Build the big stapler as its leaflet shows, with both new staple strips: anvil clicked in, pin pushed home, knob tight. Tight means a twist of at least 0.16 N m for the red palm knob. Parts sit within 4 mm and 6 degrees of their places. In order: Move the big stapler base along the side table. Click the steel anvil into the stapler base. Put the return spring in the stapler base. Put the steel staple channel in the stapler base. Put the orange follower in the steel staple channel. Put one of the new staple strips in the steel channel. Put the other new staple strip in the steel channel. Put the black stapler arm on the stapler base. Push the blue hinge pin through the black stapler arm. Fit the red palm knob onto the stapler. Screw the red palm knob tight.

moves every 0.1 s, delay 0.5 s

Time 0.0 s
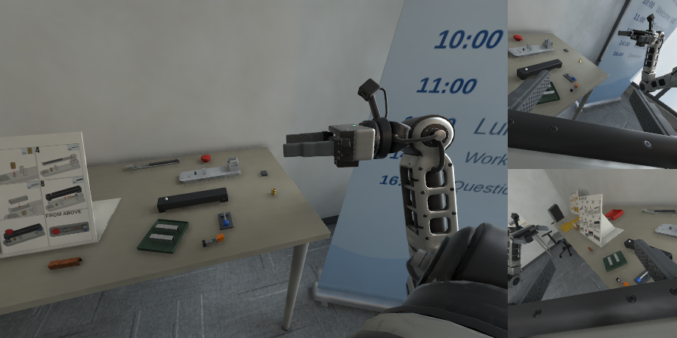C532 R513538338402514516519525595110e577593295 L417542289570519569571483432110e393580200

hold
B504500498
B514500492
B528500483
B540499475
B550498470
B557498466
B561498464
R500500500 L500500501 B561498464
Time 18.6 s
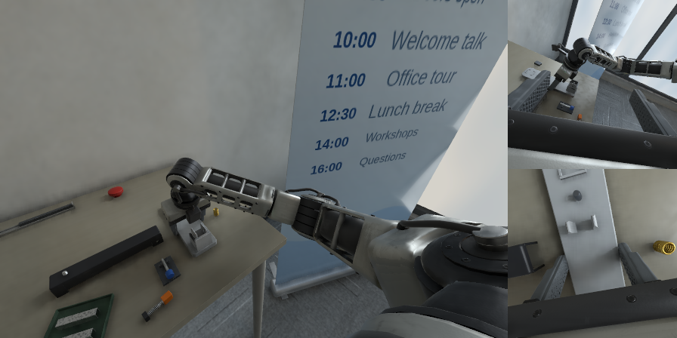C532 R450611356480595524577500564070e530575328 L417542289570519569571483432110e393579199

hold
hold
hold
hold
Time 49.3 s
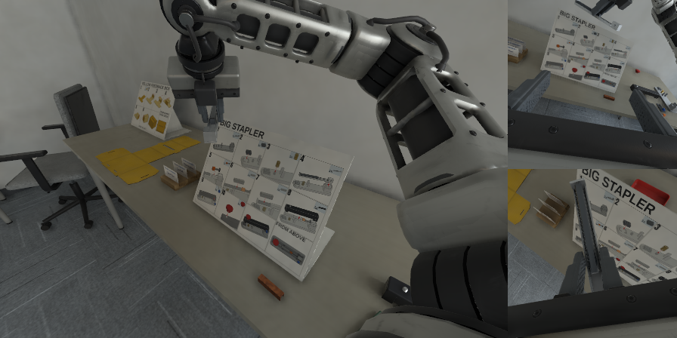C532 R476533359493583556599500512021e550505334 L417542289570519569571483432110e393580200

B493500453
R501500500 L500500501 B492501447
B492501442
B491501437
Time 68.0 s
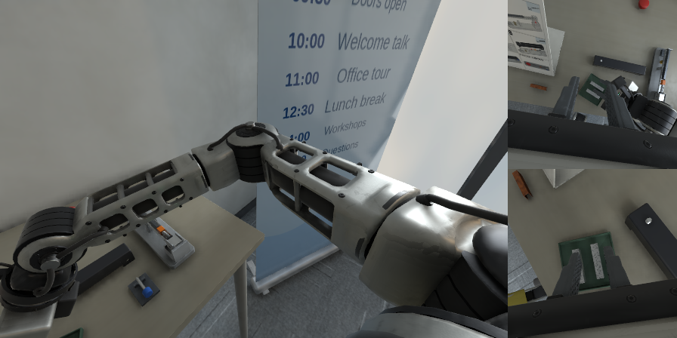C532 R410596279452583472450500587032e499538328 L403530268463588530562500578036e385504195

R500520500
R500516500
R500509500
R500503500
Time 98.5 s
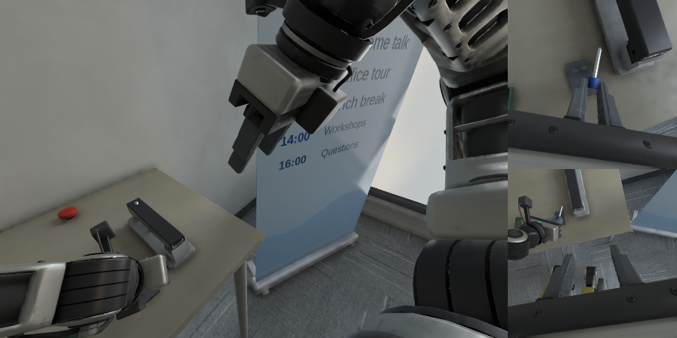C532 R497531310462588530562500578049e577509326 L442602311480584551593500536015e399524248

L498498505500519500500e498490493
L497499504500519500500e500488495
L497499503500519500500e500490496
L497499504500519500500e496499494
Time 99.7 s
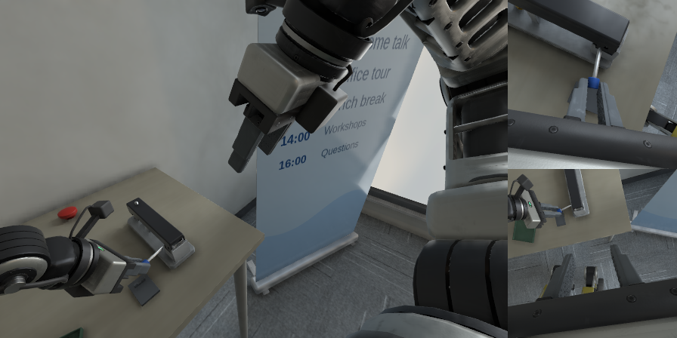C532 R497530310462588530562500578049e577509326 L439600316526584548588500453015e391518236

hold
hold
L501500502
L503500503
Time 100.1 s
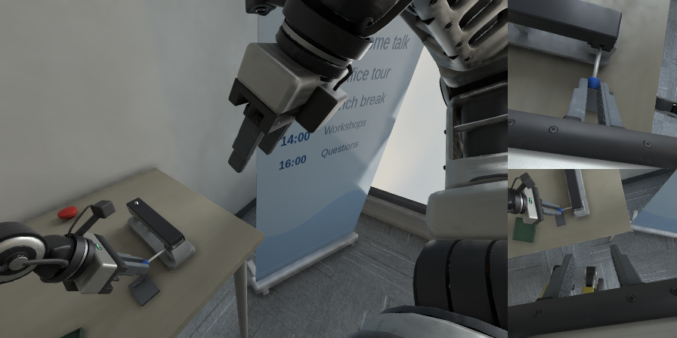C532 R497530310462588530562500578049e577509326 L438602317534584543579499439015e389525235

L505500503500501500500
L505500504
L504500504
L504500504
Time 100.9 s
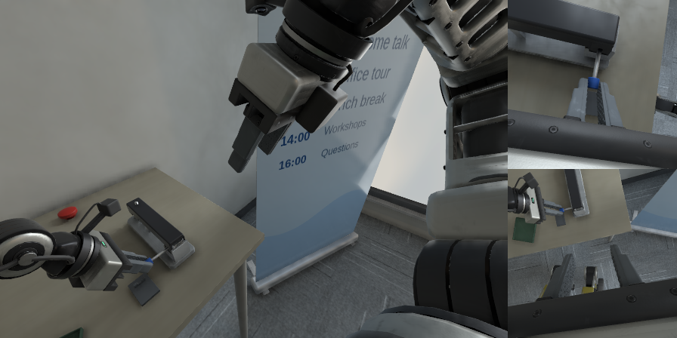C532 R497530310462588530562500578049e577509326 L440602318534584543578500438015e390525237

L503500504
L503500504
L504500505
L504500505
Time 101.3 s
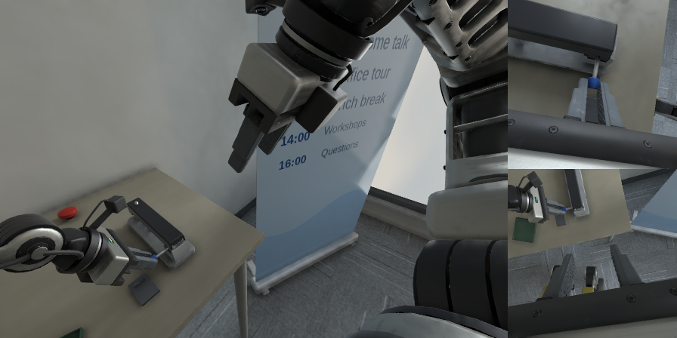C532 R497530310462588530562500578049e577509326 L441602320534584543578500438015e392526239

L503500504
L503500504
L504500505
L504500505
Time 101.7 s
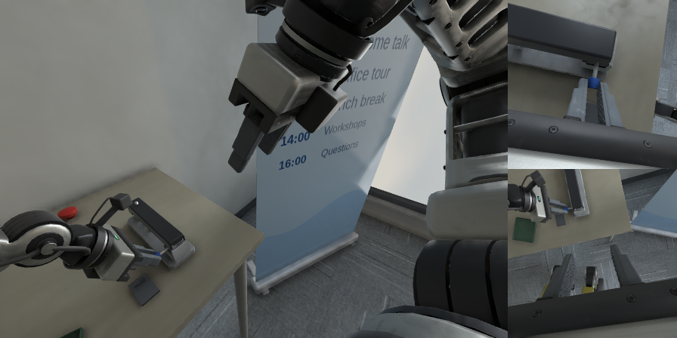C532 R497530310462588530562500578049e577509326 L443602322534584543578500438015e393526241

L503500504
L503500504
L503500504
hold
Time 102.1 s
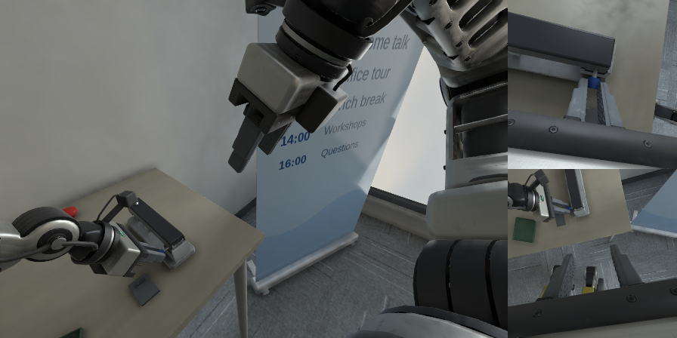C532 R497530310462588530562500578049e577509326 L444602324534584543578500438015e394526243

L500500500
hold
hold
hold
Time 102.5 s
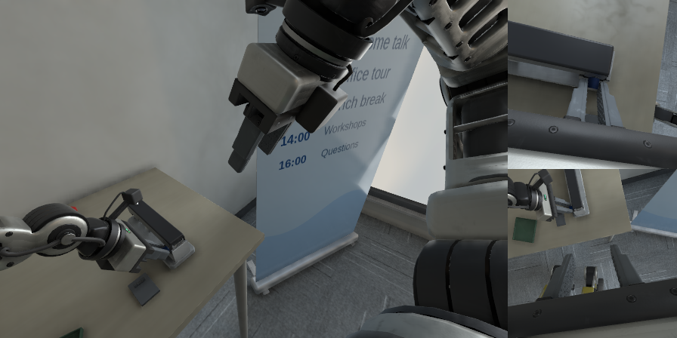C532 R497530310462588530562500578049e577509326 L446602326534584542578500438015e396527245

hold
hold
L500500500500500500511
hold
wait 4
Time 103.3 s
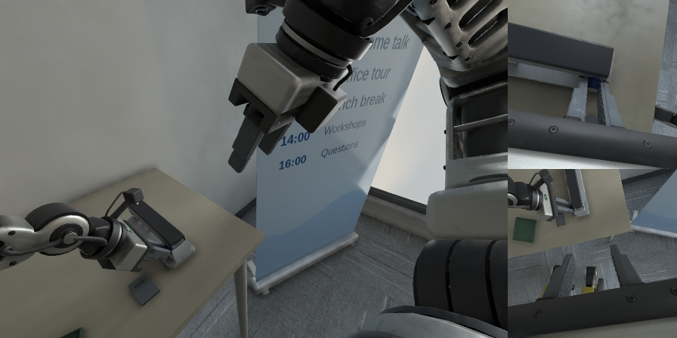C532 R497530310462588530562500578049e577509326 L446602326534584543578500438015e396527245

L494491493500500500504
L489481487500500500522
L488471485
L490466486500500500517
L495460494
L502457503
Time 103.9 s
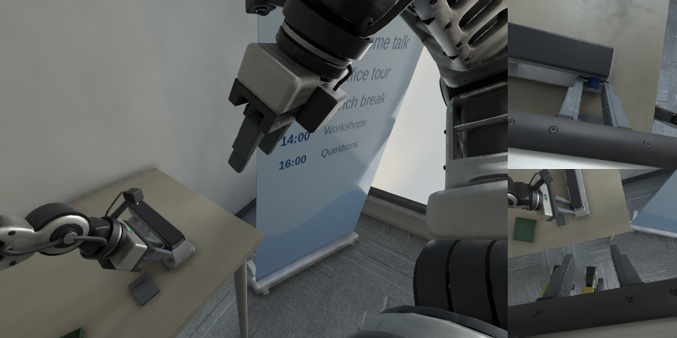C532 R497530310462588530562500578049e577509326 L446602326534584543578500438026e396527245

L509460511
L512466514
L510480513
L507494509
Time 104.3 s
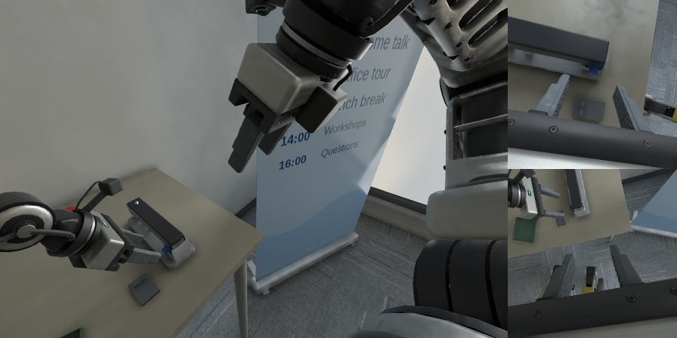C532 R497530310462588530562500578049e577509326 L441590320534584543578500438065e391520236

L504501505
hold
hold
hold
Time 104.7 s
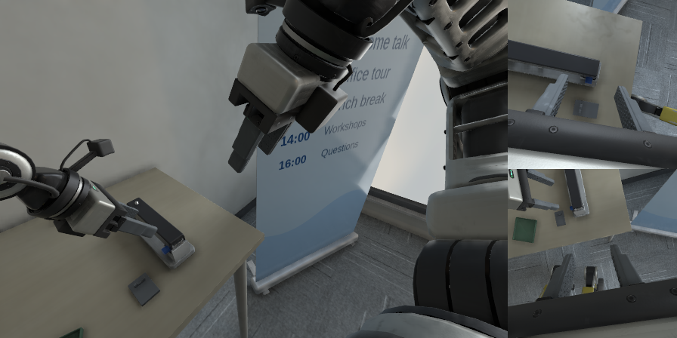C532 R497530310462588530562500578049e577509326 L444573324534584543578500438065e393514237

B501500497
B504500489
L500500500 B507500477
B511500464
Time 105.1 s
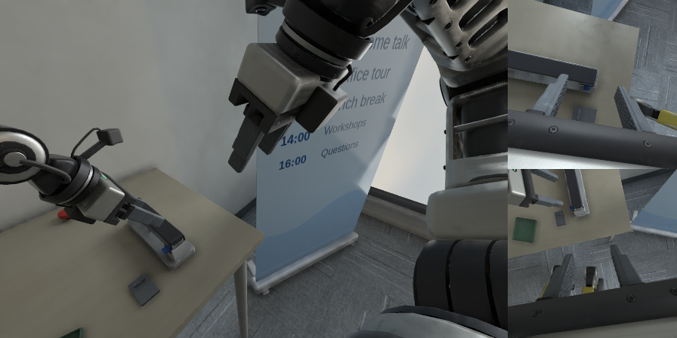C532 R497530310462588530562500578049e577509326 L446572326534584543578500438065e395513239

B515499452
R501500501 L501500501 B518499443
B521499436
B522499430
B523498425
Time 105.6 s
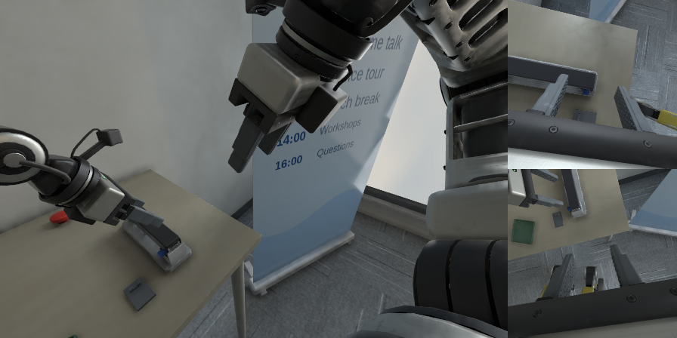C532 R497530310462588530562500578049e578509325 L446572326534584543578500438065e395513242

B524498423
B524498424
L500500500 B523499427
B522499431
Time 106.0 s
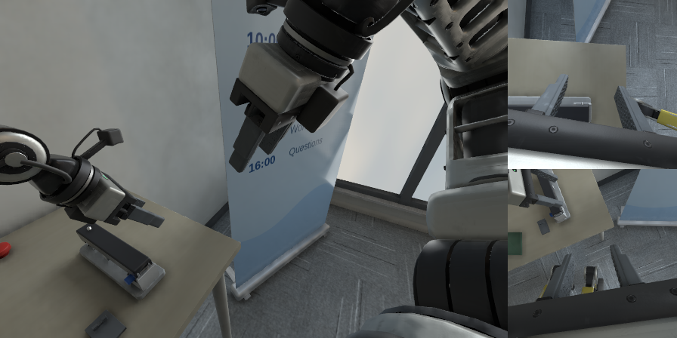C532 R497530310462588530562500578049e577509326 L446572326534584543578500438065e395513240

B520499437
B517499445
B514499455
R500500499 B510499467
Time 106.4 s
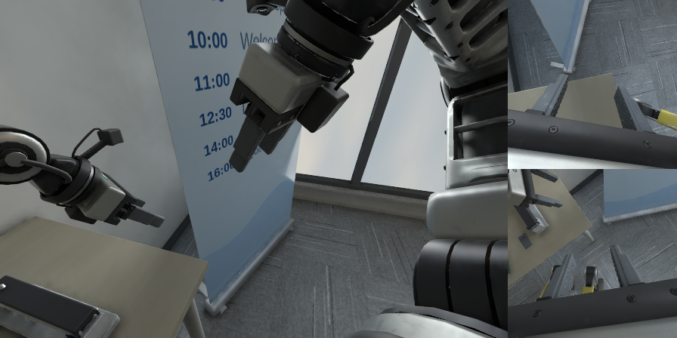C532 R497530310462588530562500578049e577509326 L446572326534584543578500438065e395513239

L499500500 B507500479
L499500499 B503500491
R499500499
hold
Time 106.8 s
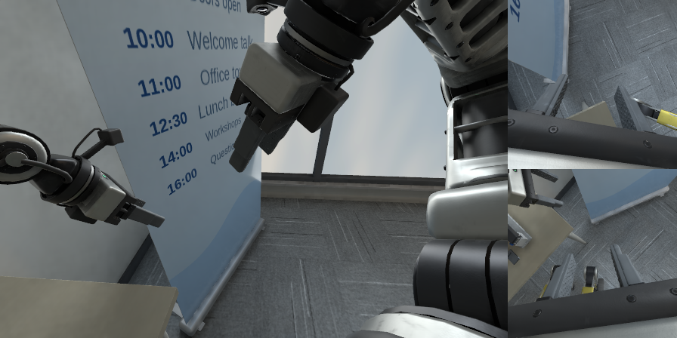C532 R497530310462588530562500578049e578509325 L446572326534584543578500438065e395513242

hold
hold
L492500493
L482500485500498500500
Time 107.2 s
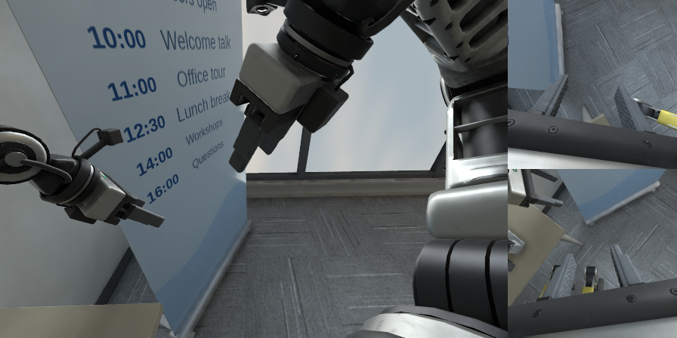C532 R497530310462588530562500578049e577509326 L446572326534584543578500438065e395513239

L470501476500495500500
L463503470500492500500
L459504467499490500500
L457504466499488501500
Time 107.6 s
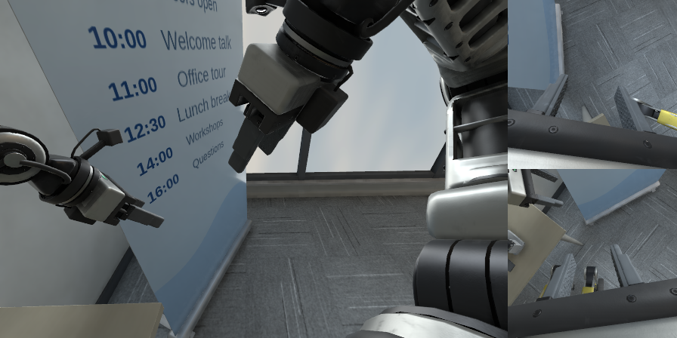C532 R497530310462588530562500578049e577509326 L446572326534584543578500438065e394513238

L457504465498487501500e489497456
L457504465498487500500e491499455
L457504466498487501500
L457505465497487501500
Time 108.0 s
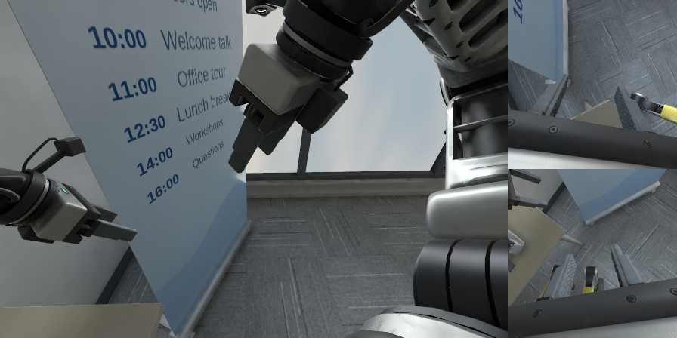C532 R497530310462588530562500578049e577509326 L432573315530584546584501445065e386513222

L457506465496487501500
L456506465496487501500
L457505465496487501500e502509463
L457505464495487501500e504508467
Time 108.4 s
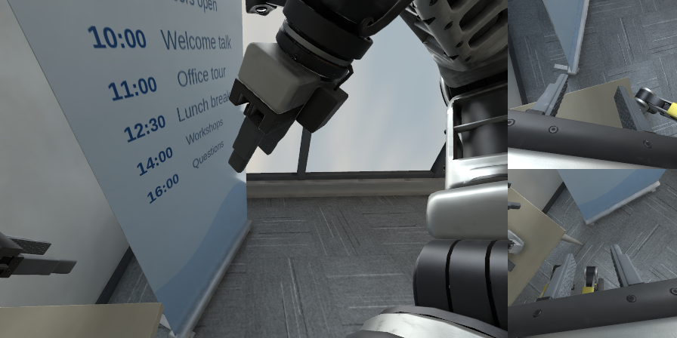C532 R497530310462588530562500578049e577509326 L415574302521585549592500460065e382513207

L457506464494487501500e505508470
L457507464493487500500e504514475
L457506464493487500500
L457507463492487500500
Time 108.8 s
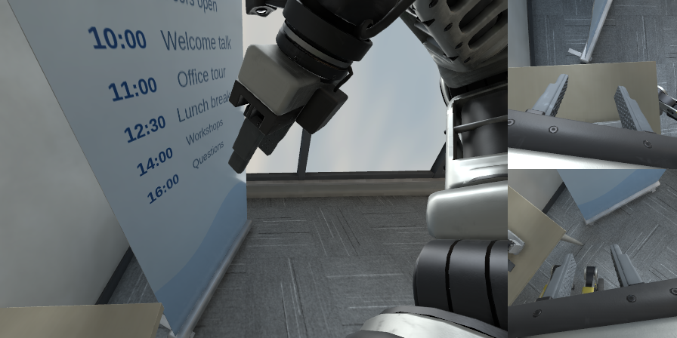C532 R497531310462588530562500578049e577509326 L396576286510587548598500479065e381517189

L457507463491487500500
L458508463491487499500
L458508463491487498500
L459508463490487498500
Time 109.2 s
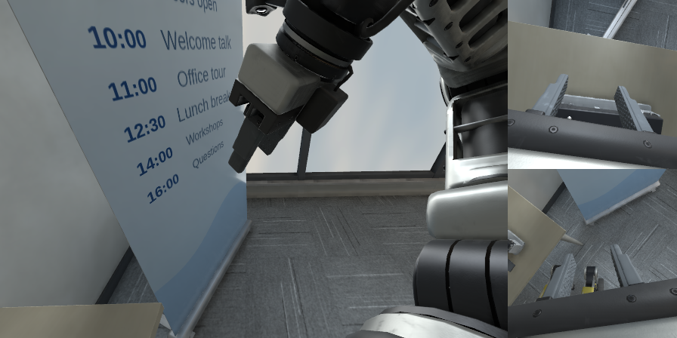C532 R497530310462588530562500578049e577509326 L378579270501591542600500498065e383522176

L459509463490487498500
L459511463489487497500
L460513463489487496500
L461514464490488496500
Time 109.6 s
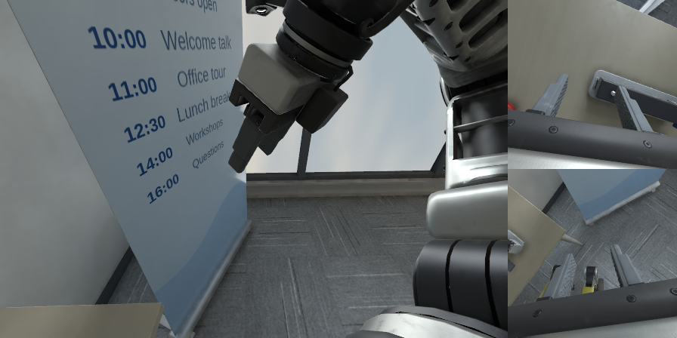C532 R497530310462588530562500578049e577509326 L359582254495595530598500518065e385526169

L463517466492490496500
L467521471493492497500
L477521481
L488519490
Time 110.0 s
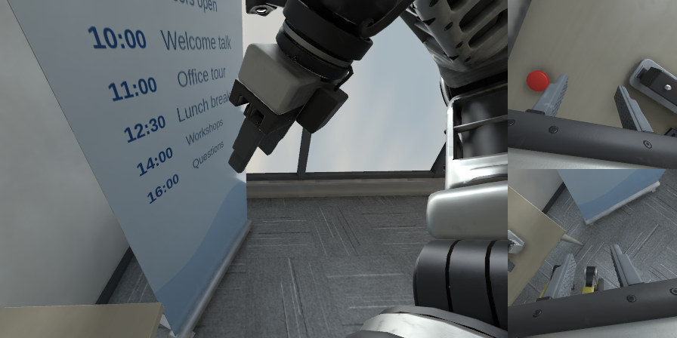C532 R497530310462588530562500578049e577509326 L341586238495599514593499537065e384527170

L495511496500499501500
hold
hold
hold
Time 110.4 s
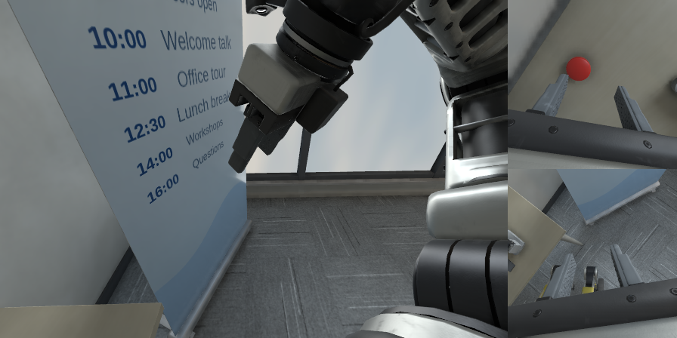C532 R497530310462588530562500578049e577509326 L325593223500600501586499551065e381528178

L500511500
L501522500499501500500
L501524500
L500520500500500500500
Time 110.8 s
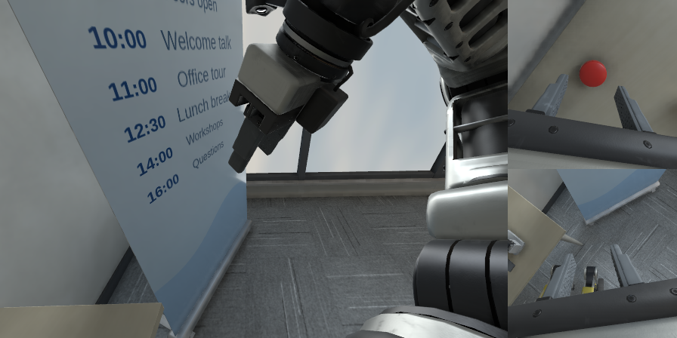C532 R497530310462588530562500578049e577509326 L322599220500600500585500553065e381530180

L499518500
L500517501
L500510501
L500503500
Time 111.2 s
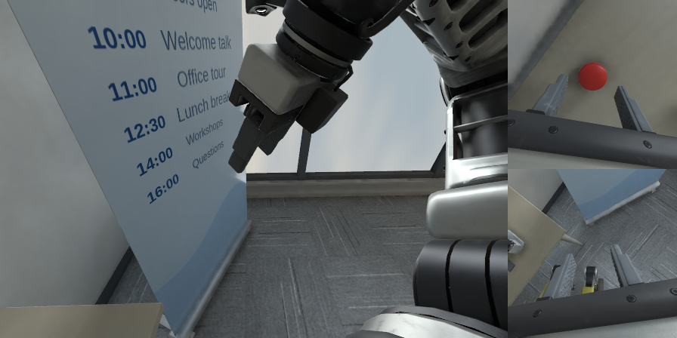C532 R497530310462588530562500578049e577509326 L322603220500600500585500552065e380531181

hold
L500500499500500500475
hold
hold
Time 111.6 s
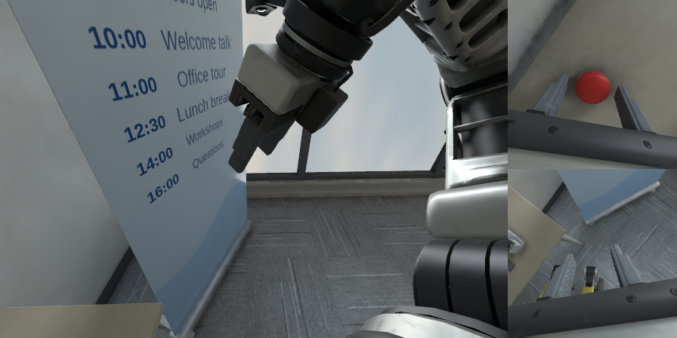C532 R497530310462588530562500578049e577509326 L322612220500600500585500552065e380534183

hold
hold
hold
L500489500
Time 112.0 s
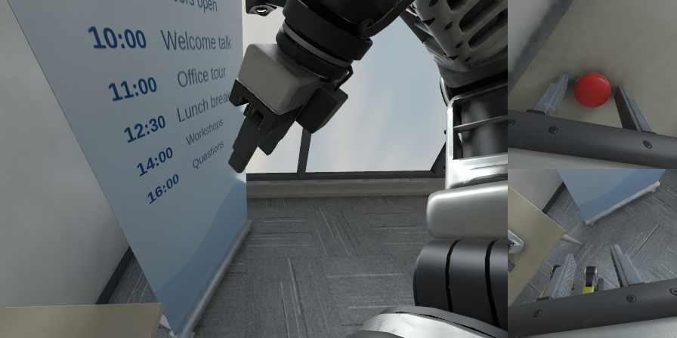C532 R497530310462588530562500578049e577509326 L322612220500600500585500552064e380534183

L501477501500498500500
L503465503500493500500
L506458504500488500500e504482490
L511457507500485500500
L516460511500483500500
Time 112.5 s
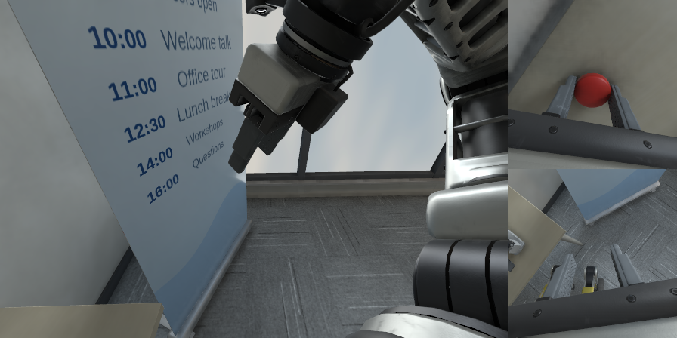C532 R497530310462588530562500578049e577509326 L322612220500600500585500552044e380534183

L522465514500482499500
L526469517500483499500
L529474520500483500500
L532478522500482500500
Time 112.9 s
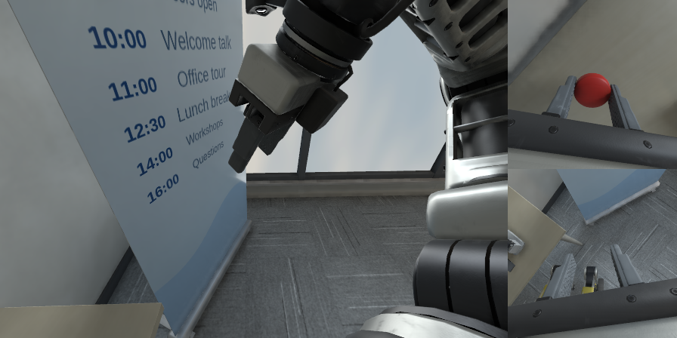C532 R497530310462588530562500578049e577509326 L325594222499600500576500565044e381527178

L534482523500482499500
L535486524500483499500
L536489524500483499500
L537491525500482499500e500490507
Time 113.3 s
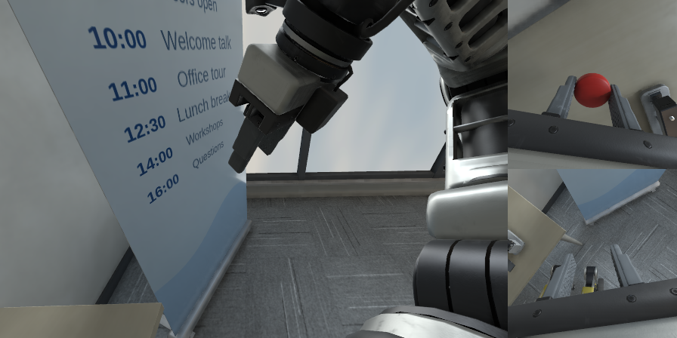C532 R497530310462588530562500578049e577509326 L334581228499600500559500581044e383525175

L537494525500482500500
L537497525501482500500
L536504524501483499500
L532511521500485499500
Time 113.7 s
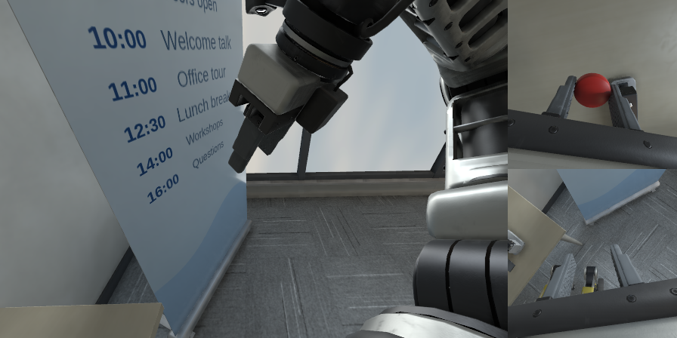C532 R497530310462588530562500578049e577509326 L349574238499600500536501593044e383522174

L522516515500491499500
L511517508501496500500
L504512503
L501504501500499500500
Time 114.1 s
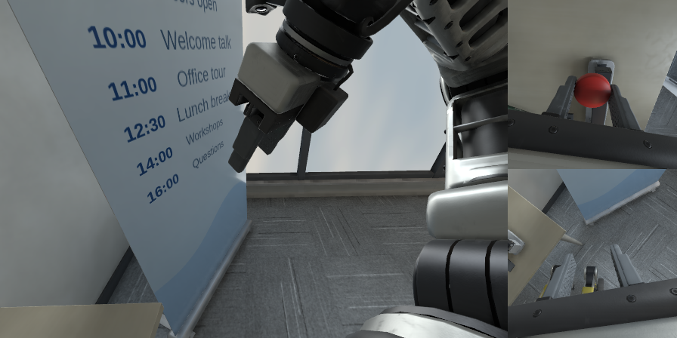C532 R497530310462588530562500578049e577509326 L365572249499600500510500600044e383519178

hold
hold
L500509499
L500518499e499503501
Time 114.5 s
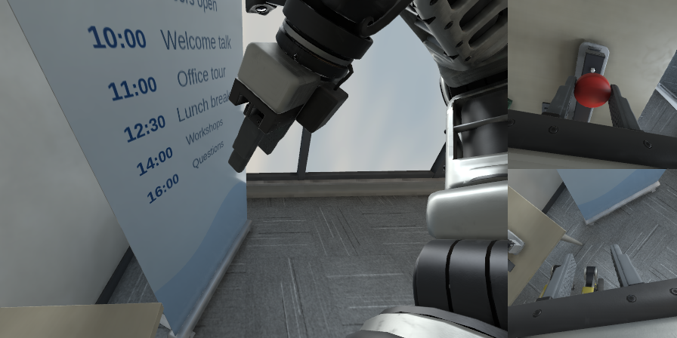C532 R497530310462588530562500578049e577509326 L373578254500600500498500600044e382518183

L499523500e499502502
L500523500
L500519500
L500512500
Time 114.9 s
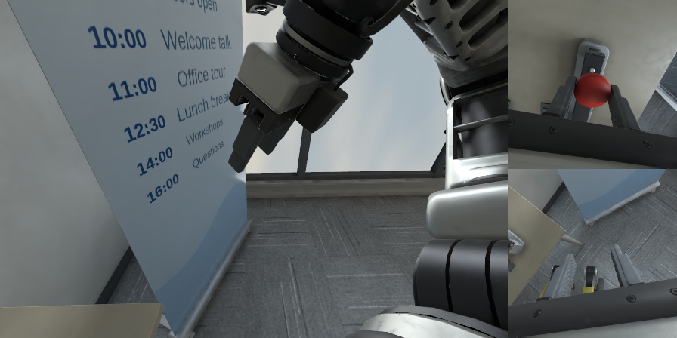C532 R497530310462588530562500578049e577509326 L373579255500600500497500600044e382519183

L500509500
L500507500
L500504500
hold
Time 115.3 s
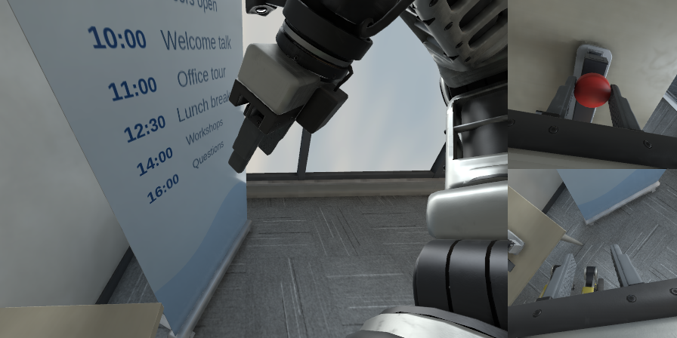C532 R497530310462588530562500578049e577509326 L373589254500600500497500600044e381520184

hold
L500502500500522500500
L500501500500545500500
L500501500500553500500
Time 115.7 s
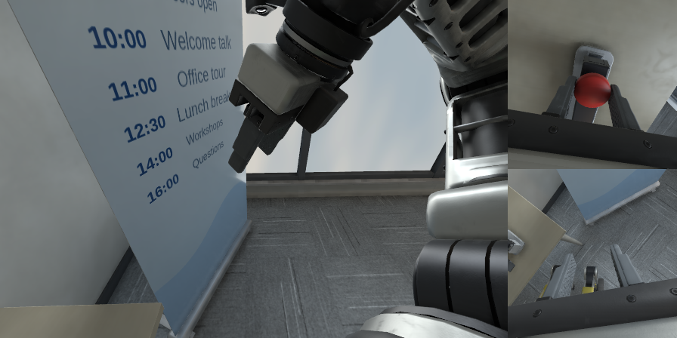C532 R497530310462588530562500578049e577509326 L373593255500600500497500600044e381522184

L500501500500554500500e500500500
L500501500500554500500
L500501500499554500500
L500502499499554500500
